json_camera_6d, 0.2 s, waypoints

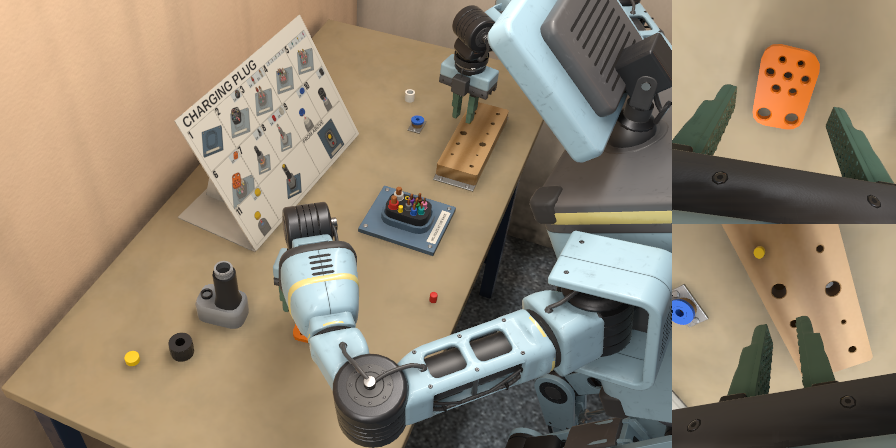R 275 -237 1628, 1 70 71, 81 41 -41, 22. L -44 148 1321, 0 70 72, -96 -19 18, 76. Base. Camera 1091, 0 -70 -71
{"right": {"position": [0.275, -0.237, 1.628], "rotation": [0.582, -0.583, 0.567, 0.813, 0.411, -0.413], "gripper": 0.022}, "left": {"position": [-0.044, 0.148, 1.321], "rotation": [-0.264, 0.692, -0.672, -0.964, -0.189, 0.184], "gripper": 0.076}, "base": [0.000, 0.000, 0.000]}

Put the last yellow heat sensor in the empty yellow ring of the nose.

{"right": {"position": [0.299, -0.260, 1.661], "rotation": [0.644, -0.548, 0.533, 0.765, 0.455, -0.456], "gripper": 0.022}, "left": {"position": [-0.044, 0.148, 1.321], "rotation": [-0.264, 0.691, -0.672, -0.964, -0.190, 0.184], "gripper": 0.076}, "base": [0.000, 0.000, 0.000]}
